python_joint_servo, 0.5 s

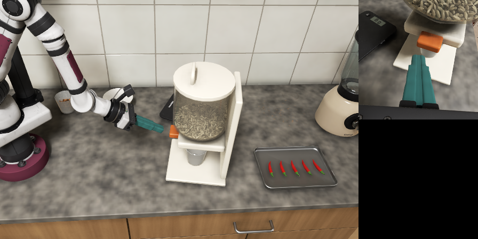R joints -39 28 140 -2 -51 -163, 325 317 138, 52 65 -56, 78 -62 0, 0. Camera 799 -169 808, -46 57 -68, 76 65 3
arm.servo_j([-0.677, 0.483, 2.441, -0.029, -0.888, -2.843])
arm.gripper.move(0.000)

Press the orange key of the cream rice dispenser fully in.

arm.servo_j([-0.670, 0.522, 2.338, -0.079, -0.817, -2.833])
